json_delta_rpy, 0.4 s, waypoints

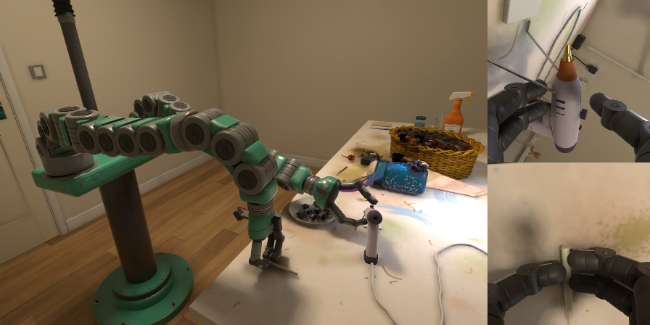R 877 -299 756, 9 -1 -100, 15 99 1, 1, tips 0 -11 130, 12 7 131, -12 7 131. L 1080 -102 828, 94 -28 -17, 28 41 87, 40, tips 0 29 145, 12 -28 146, -12 -28 146. Camera 1076 -789 1236, -42 83 -38, 90 43 -6

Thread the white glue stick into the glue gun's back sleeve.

{"right": {"position": {"x": 14.4, "y": -0.7, "z": 30.6}, "rotation": {"roll": 2.4, "pitch": -3.8, "yaw": -14.4}, "grip": 0.00, "thumb": {"thumb_x": 0.0, "thumb_y": 11.0, "thumb_z": -7.0}, "index": {"index_x": 0.0, "index_y": -9.1, "index_z": -6.0}, "middle": {"middle_x": 0.0, "middle_y": -10.1, "middle_z": -6.0}}, "left": {"position": {"x": 0.1, "y": 0.5, "z": -0.1}, "grip": 0.21, "thumb": {"thumb_x": 0.0, "thumb_y": -7.4, "thumb_z": 0.0}, "index": {"index_x": 0.0, "index_y": 6.3, "index_z": 0.0}, "middle": {"middle_x": 0.0, "middle_y": 6.3, "middle_z": 0.0}}}
